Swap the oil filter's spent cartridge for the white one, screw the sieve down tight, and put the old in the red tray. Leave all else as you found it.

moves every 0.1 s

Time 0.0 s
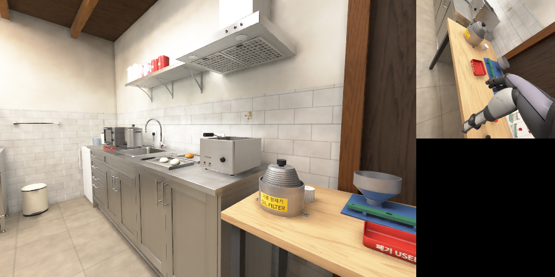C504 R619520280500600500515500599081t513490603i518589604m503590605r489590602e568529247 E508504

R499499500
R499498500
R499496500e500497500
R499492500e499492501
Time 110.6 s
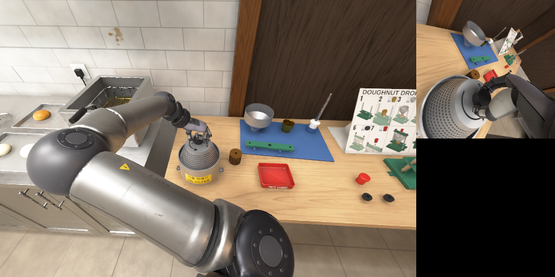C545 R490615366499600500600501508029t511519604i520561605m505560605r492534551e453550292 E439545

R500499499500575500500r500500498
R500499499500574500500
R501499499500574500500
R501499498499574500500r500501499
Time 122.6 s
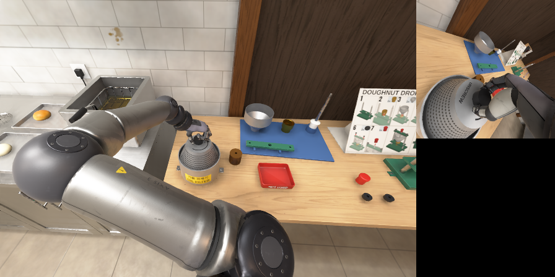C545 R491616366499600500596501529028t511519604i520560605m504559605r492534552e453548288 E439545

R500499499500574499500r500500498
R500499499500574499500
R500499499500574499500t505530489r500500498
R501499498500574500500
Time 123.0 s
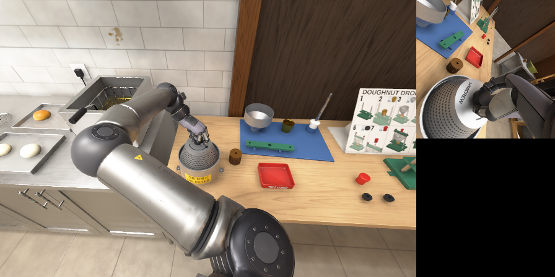C545 R490616366500600501586500449028t511519604i520560605m504559605r492534550e456557304 E439545

R501499498500574500500
R501499498500574501500r500501499e540489543
R501499498499574501500e547473536
R501499498500574501500e550462528
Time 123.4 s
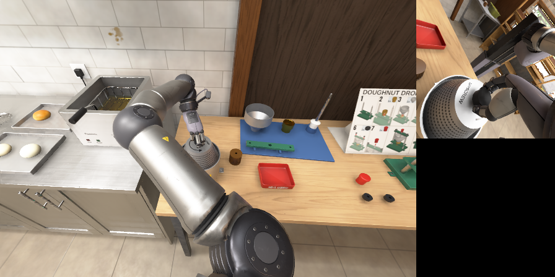C545 R491616366501600501531501405028t511519604i520560605m504559605r492534548e468556318 E439545

R501499498500574501500r499501499e546462518
R500499498500574501500e538465509
R500499497500574501500
R500499497500574501500
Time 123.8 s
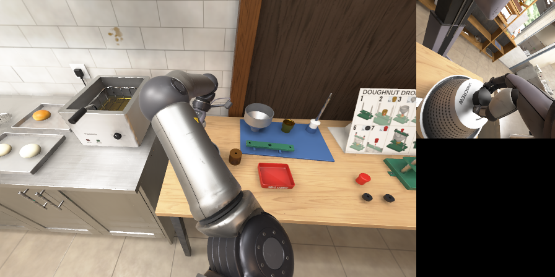C545 R490616366501600501442501418028t511519604i520560605m504559605r491536547e480544322 E439545

R500499497500574501500
R500499498500575501500
R500499498500575501500e490478475
R500499498500575500500t507531488
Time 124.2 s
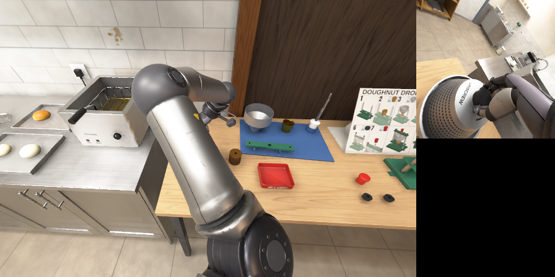C545 R490616366500600500401500487028t511519604i520559605m504559605r491536547e479538316 E439545

R500499498500574500500
R500499498500570500500
R500499497501563500500
R500499497501554500500
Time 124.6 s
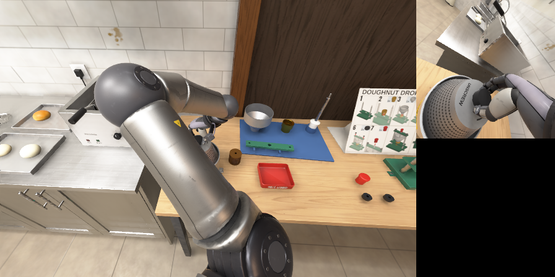C545 R490616366500600499416500554028t510519604i520559605m504559605r491536547e471534305 E439545

R500499498501544500500
R500499498500535500500
R501499499500526500500t514531488m500484494
R501499499500518500500
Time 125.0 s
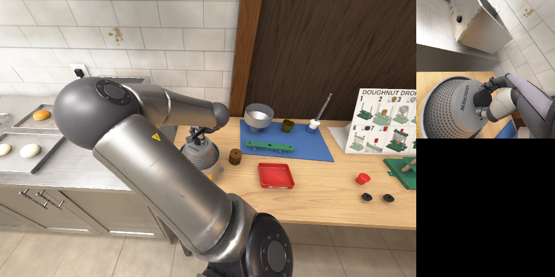C545 R490616366499600500453500589027t505520603i521558605m505560605r491536547e465534297 E439545

hold
R500499498500505499500t517531488i496484495
hold
Rt518531488
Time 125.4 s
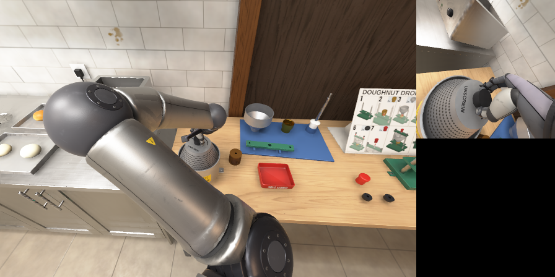C545 R490616366500600500461500592027t505520603i521558605m506560605r491536547e464535295 E439545

hold
Rt515524493i497488497m499488496
R500499498500501500500t506508499i499496499m500496499
R500499498500500500500t500499500i500501500m500501500
R500499498500499500500t500498500i500502500m500502500
R500499498500498500500t500497500i500503500m500503500
R500498499500497500500t501496500i500504500m500503500
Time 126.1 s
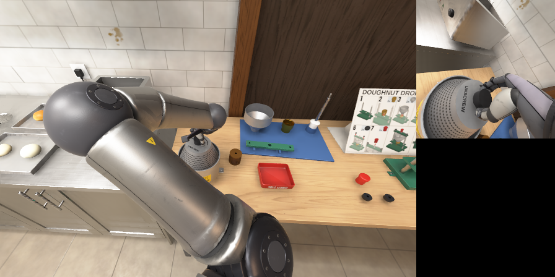C545 R490616366500600500460500592032t504518604i521561606m506562605r491536547e464534295 E439545

R500496499t504488500i500512499m500512499r500499504
R500487499500498500500t506482501i499518500m500519500r501498505
R503479500t506481501i499516500m500519500r501498506
R517473504501500500500t505487500i499510500m500511500r500499505
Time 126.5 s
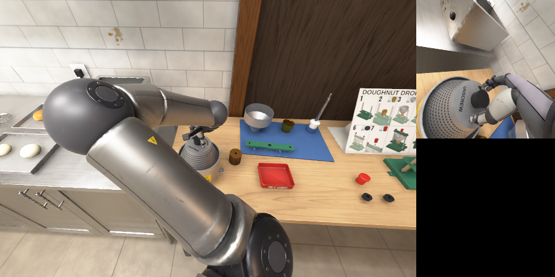C545 R491613366500600499457500590066t509501605i520579606m506580605r492534552e465533294 E439545

R533475509500501500500i500505500r500500503
R550482514500503500500
R560491518500503500500
R564497519500503500500r500500501
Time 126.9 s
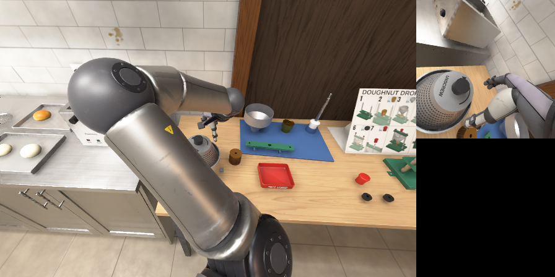C545 R504607370500600500459500591077t512495604i520584606m506584605r492534555e473529301 E439545

R564503519500503500500
R559516517500503499500
R551531514500504499500
R537546510
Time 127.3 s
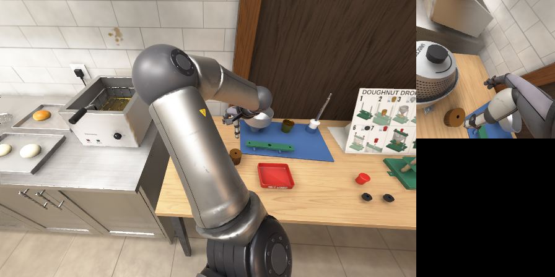C545 R521609376499600499462500592077t512495604i520584606m506584605r492534556e485531315 E439545

R525554507501504500500
R513554503501503500500
R507549500501504500500
R502540499
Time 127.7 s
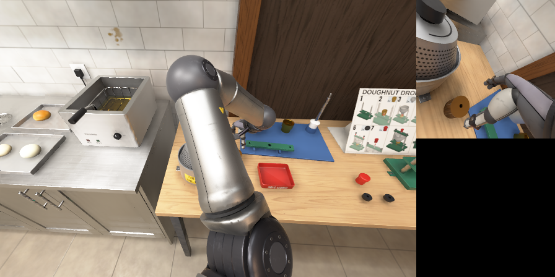C545 R530628378500600500466500594077t512495604i520584606m506584605r492534556e493538324 E439545

R501532499500503500500
R500523499500503500500
R500515499
R500508499
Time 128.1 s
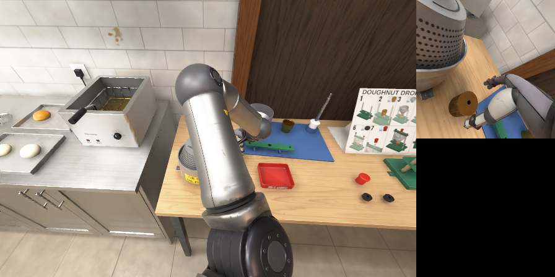C545 R530637378500600500469500595077t512495604i520584606m506584605r492534556e495543328 E439545

hold
R499500499
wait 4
R499499500
hold
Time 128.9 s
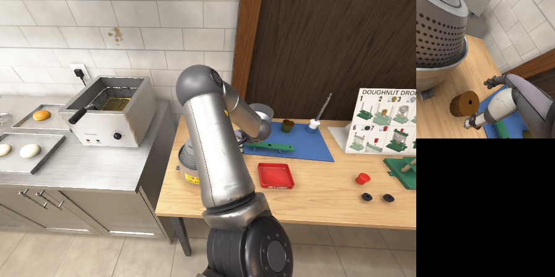C545 R530638378500600500469500595077t512495604i520584606m506584605r492534556e495543328 E439545

hold
R499500499
hold
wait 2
R500510499
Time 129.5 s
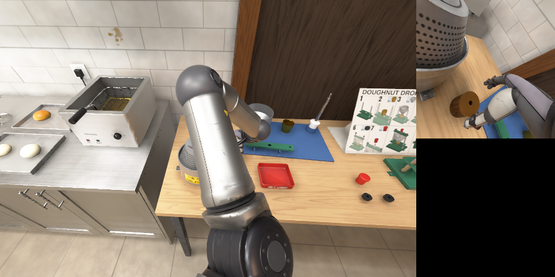C545 R530638378500600500469500595077t512495604i520584606m506584605r492534556e495543328 E439545

R500521499t500506501i500497500m499496500
R500531500t500514501i500489500m499488500
R500533500t500513500m500488500
R500529500t500510500i500490500m500488500
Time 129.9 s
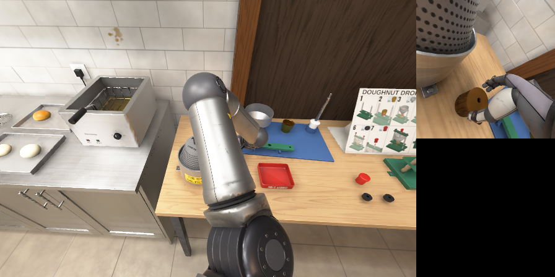C545 R530648378500600499469500595054t512507605i520574606m505573605r492534556e497548332 E439545

R500521499t500507500i500491500m500495500
R500512499t500496500i500497500m500495500
Rt501500500i500502500m500499500
Rt501507499i499500499m500497499r500500499
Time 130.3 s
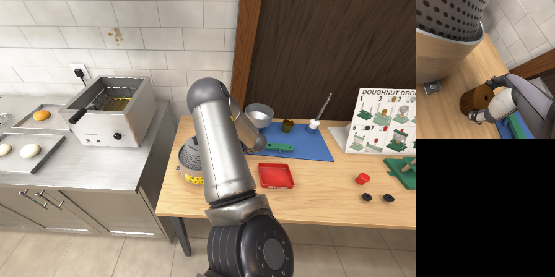C545 R530652379500600500469500595051t512506605i520570606m505569605r492534556e499552334 E439545

Rt501515499i499496500m500495499r500500497
Rt501517498i499493499m500492498
Rt500514499
R499494499t500516498i500491499m500489498r500500498
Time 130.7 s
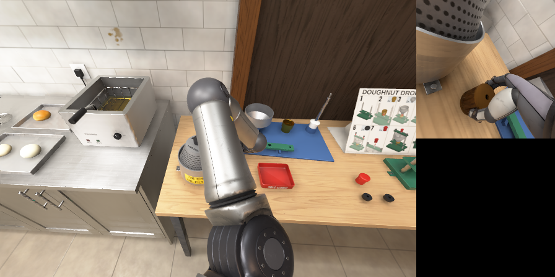C545 R530652379500600500469500595047t513510605i520570605m505569605r492534553e499552334 E439545

R499485499r500500498
R502471498i500492500r500500498
R506458495r500500498
R518455489500501500500
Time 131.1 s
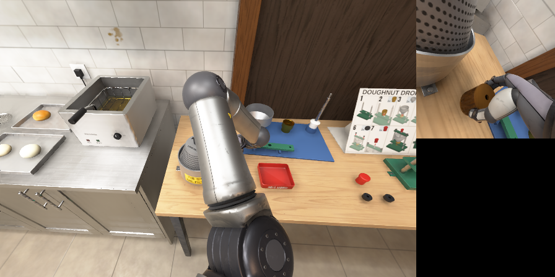C545 R531643378500600500469500595047t513509605i520569606m505569605r492534550e498547331 E439545

R532462481r500500498
R546475474
R554487469
R557495468i499493499m500491499r500501499
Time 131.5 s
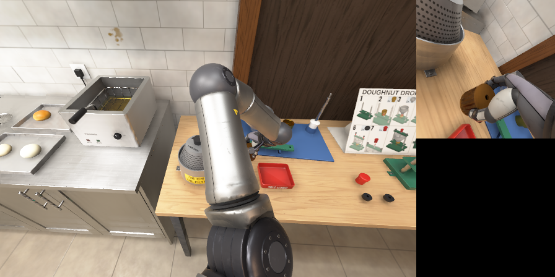C545 R546635370499600500470500595047t513509605i520569606m505569605r492534549e501543330 E439545

R556498468
R552499470
R546500473
R538501477m500490498r500501499
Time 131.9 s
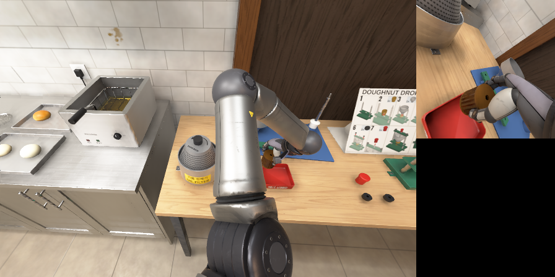C545 R562635361499600500470500595047t513509605i520569605m505569605r492535548e512547333 E439545

R530502482500501499500
R522504487
R514504491
R507504495
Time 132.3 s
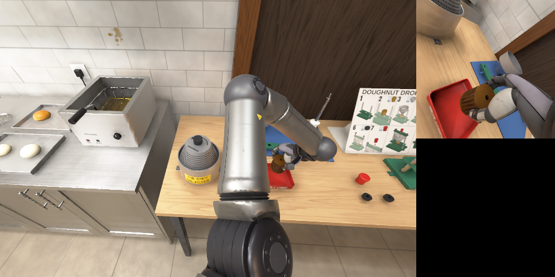C545 R570637357500600500471500596047t513509605i520569605m506569605r492536547e519551335 E439545

hold
hold
hold
hold
R499511499
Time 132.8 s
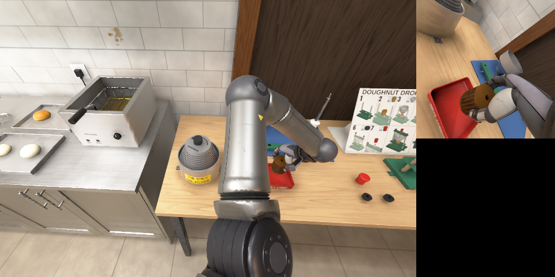C545 R570637356500600500471500596047t513509605i520569605m506569605r492536547e520551335 E439545

R499522499
R500531499
R500531499
R499526499
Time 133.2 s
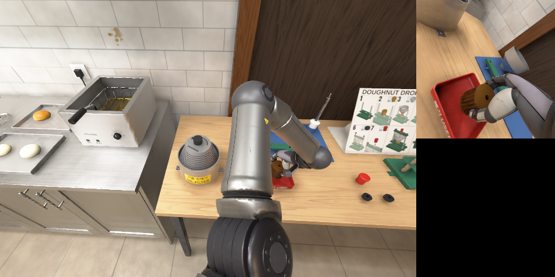C545 R570647356500600500471500596047t513509605i520569605m506569605r492536547e523555336 E439545

R499519499t500512499i499495500m500493499
R499512499t500504500i500498500m500497500
R499507499t500499500i500501500m500501500
Rt500498500i500502500m500502500
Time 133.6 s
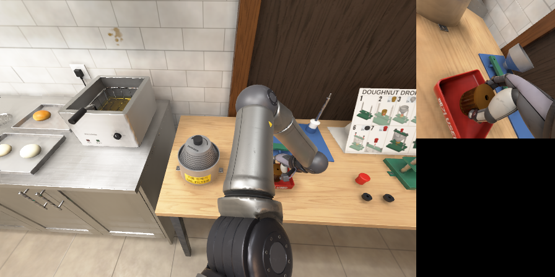C545 R570651356500600500471500596049t513508605i520570605m506569606r492536547e526557336 E439545

Rt500497500i500504500m500504500
Rt500496500i500504500m500504500
Rt500495500i500505500m500506500r500499504
hold
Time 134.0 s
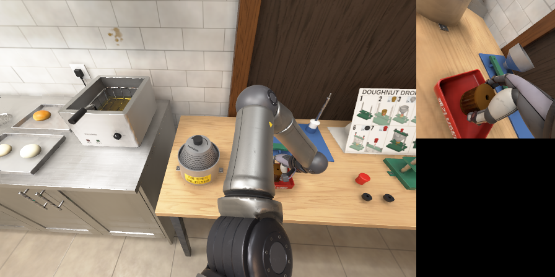C545 R570652356500600500471500596059t513503605i520575605m506575606r492535549e526557336 E439545

Rr500499505
R499494500t500492500i500508500m500508500r500499505
R499486500t500487499i499511500m500513500
R499473500
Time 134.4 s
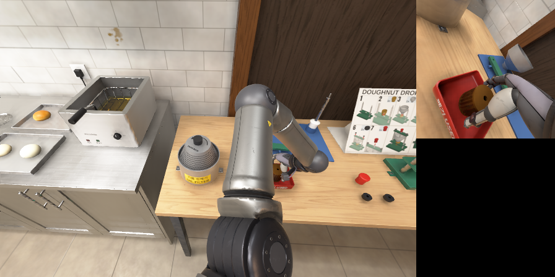C545 R570649356500600500471500596080t512493604i520585605m506586606r492534555e526557336 E439545

R499458499i500506499r500500501
R499445499i500503499
R499436499e475476493
R499431499
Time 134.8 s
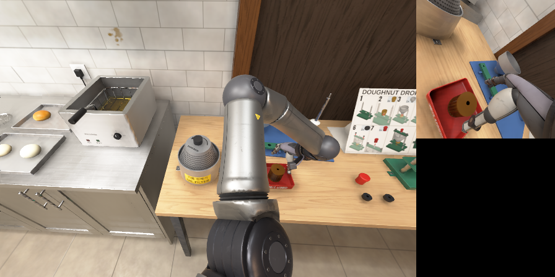C545 R570632356500600500471500596081t513490603i520588605m506590606r492534555e518551335 E439545

R498429497
R496429493
R493431487
R490437480
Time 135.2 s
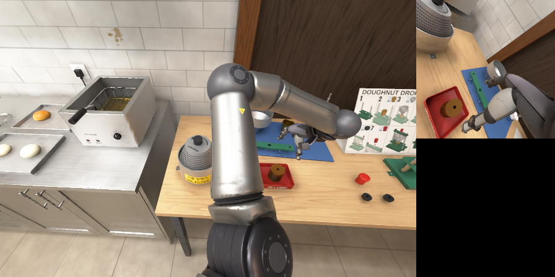C545 R569612355500600500471500596081t513490603i520588605m506590606r492534555e510544332 E439545

R487445474
R487458473
R489471478
R493483485
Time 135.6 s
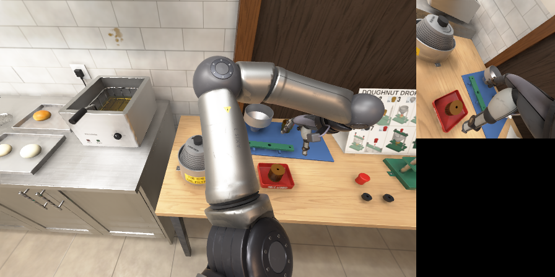C545 R566596346500600500471500596081t513489603i520588605m506590606r492534555e504539328 E439545

hold
hold
hold
hold
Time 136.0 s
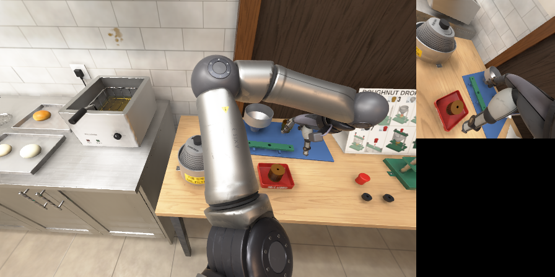C545 R565595345500600500471500596081t513490603i520588605m506590606r492534555e503539328 E439545

hold
hold
hold
R499499499
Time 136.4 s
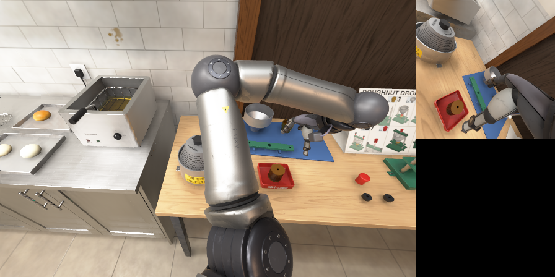C545 R565595345500600500471500596081t513490603i520588605m506590606r492534555e503539328 E439545

hold
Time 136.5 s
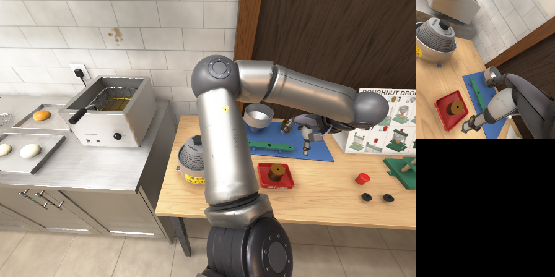C545 R565595345500600500471500596081t513490603i520588605m506590606r492534555e503539328 E439545

hold
hold
hold
hold
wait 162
done
